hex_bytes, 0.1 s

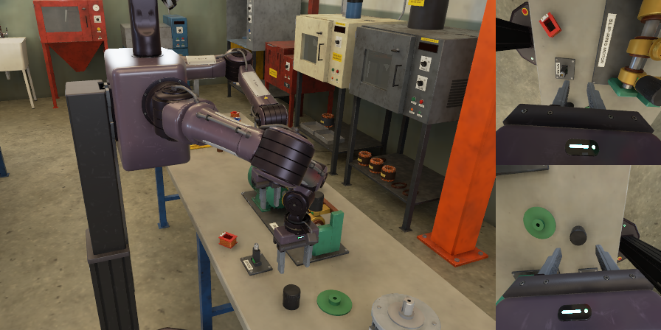R 134 710 898, 0 100 0, -93 0 -37, 66. L 76 645 1118, 0 100 0, 93 0 36, 34. Base. Camera 850, 0 42 91, 100 -1 0

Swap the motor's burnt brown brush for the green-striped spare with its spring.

7928108047F97FB7FF6C686D8EC786800800800B14800800800
